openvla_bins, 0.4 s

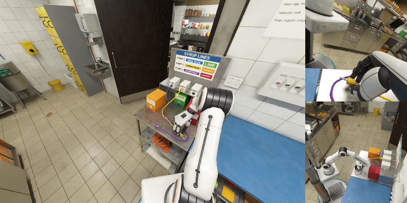R 232 263 850, -1 86 51, -93 18 -31, 14, tips 22 49 176, 34 85 178, 8 83 177, -14 61 79, -31 59 72. Base. Camera 795, 0 -77 -64

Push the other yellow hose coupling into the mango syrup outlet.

129 128 128 128 128 128 0 128 128 128 128 128 128 128 128 128 128 128 128 128 128 128 131 149 119
